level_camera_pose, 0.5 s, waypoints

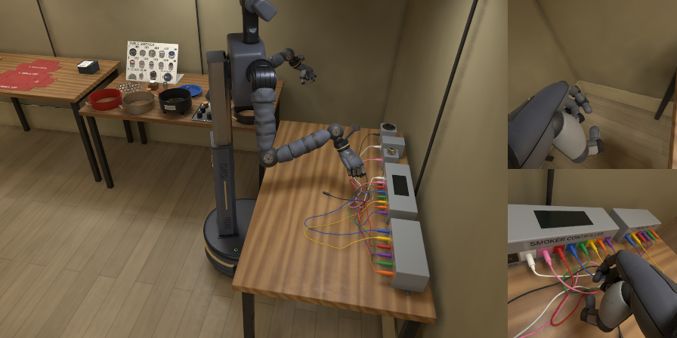R 450 1087 1398, 21 97 10, 49 -2 -87, 12, tips 17 28 106, 17 66 108, 6 43 74, -10 40 66, -21 39 59. L 319 1008 2174, 18 94 -29, -84 0 -55, 12, tips 17 -27 107, 17 -66 108, 6 -44 74, -10 -40 66, -21 -39 60. Base. Camera 2032, -1 60 80, 100 1 0
R612772600521597510549498413012t500500500i500500500m500500500r500500500l500500500 L580752794518594471416500445012t500500500i500500500m500500500r500500500l500500500 B500500500

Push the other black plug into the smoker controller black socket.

R601774595510596525589502455012m500500499r500500499l500500499 L580752794518594471417499445013i499499500
